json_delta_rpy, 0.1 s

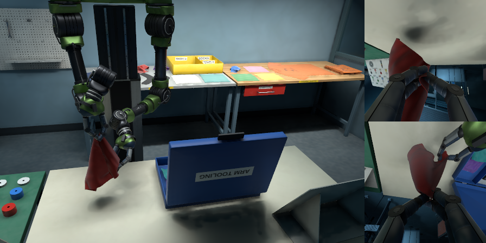R 573 -95 330, 32 12 -94, -35 94 0, 0, tips 0 0 144, 12 4 148, -12 1 145. L 524 -32 153, 74 -34 -57, 42 91 0, 0, tips 0 3 144, 12 -4 147, -12 -3 146. Base. Camera 1541 4 864, -87 21 -44, 22 98 3

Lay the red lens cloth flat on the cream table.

{"right": {"position": {"x": -3.0, "y": -0.8, "z": -0.8}}, "left": {"position": {"x": -3.2, "y": 3.0, "z": 1.2}, "rotation": {"roll": 1.0, "pitch": 0.6, "yaw": -0.5}}}
